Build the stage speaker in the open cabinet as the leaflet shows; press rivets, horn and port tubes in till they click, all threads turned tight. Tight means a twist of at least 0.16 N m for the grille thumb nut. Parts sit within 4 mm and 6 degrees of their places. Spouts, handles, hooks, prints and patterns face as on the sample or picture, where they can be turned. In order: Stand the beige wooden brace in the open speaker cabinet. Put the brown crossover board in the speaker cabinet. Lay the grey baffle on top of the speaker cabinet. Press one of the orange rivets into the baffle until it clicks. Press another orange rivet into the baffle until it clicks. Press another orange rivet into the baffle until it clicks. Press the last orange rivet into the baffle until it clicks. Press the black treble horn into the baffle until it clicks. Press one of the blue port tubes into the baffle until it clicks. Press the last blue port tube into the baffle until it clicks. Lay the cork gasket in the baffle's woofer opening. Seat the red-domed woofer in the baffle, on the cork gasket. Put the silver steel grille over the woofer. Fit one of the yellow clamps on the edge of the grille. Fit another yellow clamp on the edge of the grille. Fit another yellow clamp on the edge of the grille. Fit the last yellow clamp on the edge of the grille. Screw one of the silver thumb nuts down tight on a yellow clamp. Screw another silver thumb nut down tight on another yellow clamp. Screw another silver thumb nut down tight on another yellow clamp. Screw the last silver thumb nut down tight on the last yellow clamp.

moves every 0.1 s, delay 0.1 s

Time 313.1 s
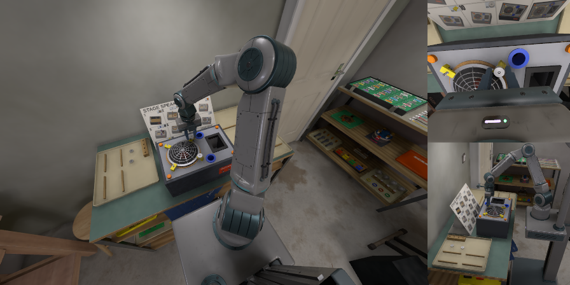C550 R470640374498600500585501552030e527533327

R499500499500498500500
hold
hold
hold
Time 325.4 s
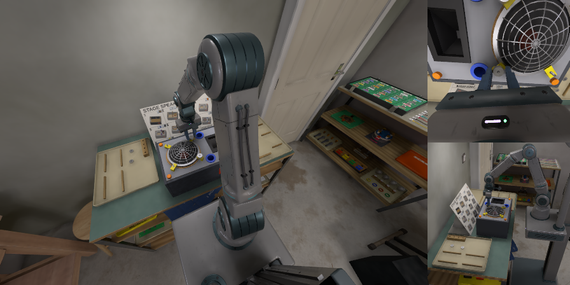C550 R470640375499600500430500429030e510528317

R500496500500475500500
R500489500
R500481500
R498475500
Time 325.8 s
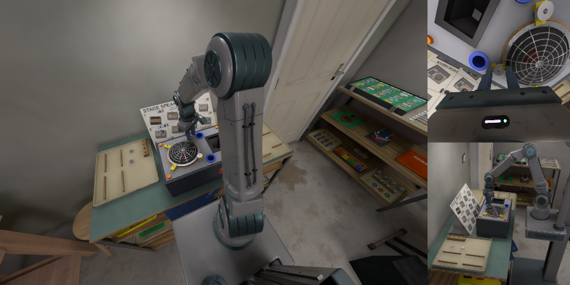C550 R470638374499600500456500410030e511527315

R495471499500499500500
R487473499500496501506
R476481498499493502500
R464492497498489503500
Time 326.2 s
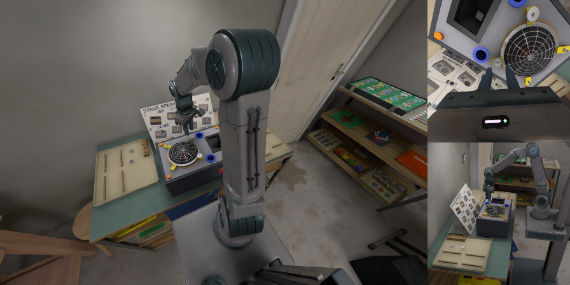C550 R466627374498600500459499409036e511526312

R453504496498485504500
R447512495498482504500
R445516495498481504500
R446519495498481503500
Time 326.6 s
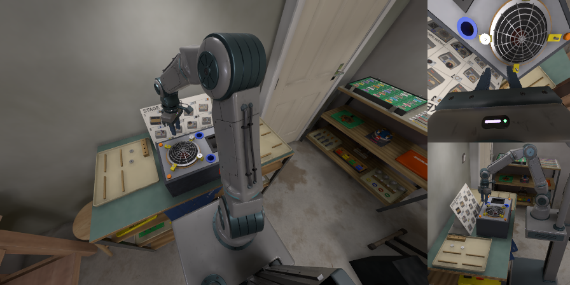C550 R447629372494600496480495402036e505530320

R448522495499482503500
R449525495500482502500
R450527495500482502500
R451529495501483501500
